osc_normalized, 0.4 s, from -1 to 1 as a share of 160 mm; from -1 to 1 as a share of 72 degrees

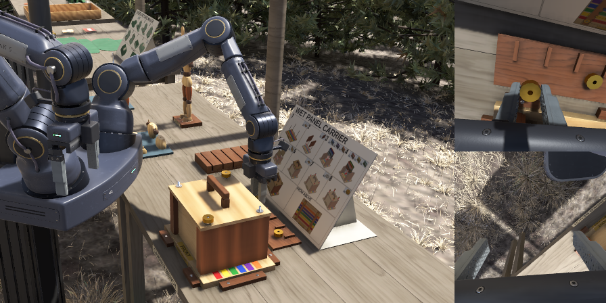R 269 -372 1141, 0 0 -100, 0 100 0, 110. L 524 156 858, 0 0 -100, 72 -69 0, 25. Base. Camera 800 -1221 1629, -24 88 -41, 96 27 2

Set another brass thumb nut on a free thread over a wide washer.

[0.000, 0.000, 0.000, 0.000, 0.000, 0.000, -1.00, 0.026, -0.116, 0.469, 0.000, 0.003, 0.317, 1.00, 0.000, 0.000, 0.000]
